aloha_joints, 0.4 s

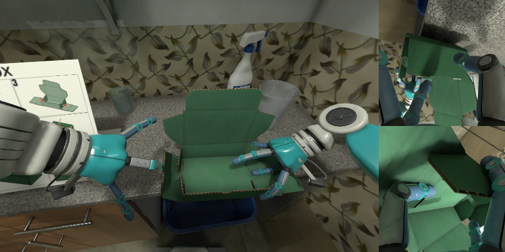R joints 5 11 -4 87 56 -93 -87, 344 -168 25, -10 69 -71, -3 71 70, 79, tips 0 -20 120, 68 0 122, 0 73 123, -73 0 121. L joints 51 50 -94 127 16 -47 6, 312 91 112, 33 -51 -80, 35 85 -40, 46, tips 0 30 123, 96 0 109, 0 -29 123, -96 0 109. Torso joints 645. Base. Head 0 45. Camera 156 1 382, 71 0 -71, 0 -100 0
[0.882, 0.870, -1.636, 2.224, 0.276, -0.827, 0.100, 0.36, 0.000, 0.030, 0.123, 0.096, 0.000, 0.109, 0.000, -0.029, 0.123, -0.096, 0.000, 0.109, 0.090, 0.185, -0.074, 1.517, 0.969, -1.622, -1.522, 0.63, 0.000, -0.020, 0.120, 0.068, 0.000, 0.122, 0.000, 0.073, 0.123, -0.073, 0.000, 0.121, 0.645, 0.000, 0.000, 0.000, 0.001, 0.784]

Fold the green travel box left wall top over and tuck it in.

[0.885, 0.867, -1.635, 2.221, 0.281, -0.826, 0.099, 0.36, 0.000, 0.030, 0.123, 0.096, 0.000, 0.109, 0.000, -0.030, 0.123, -0.096, 0.000, 0.108, 0.094, 0.183, -0.072, 1.488, 0.976, -1.614, -1.543, 0.80, 0.000, -0.042, 0.123, 0.061, 0.000, 0.124, 0.000, 0.073, 0.123, -0.069, 0.000, 0.122, 0.645, 0.000, 0.000, 0.000, 0.001, 0.784]
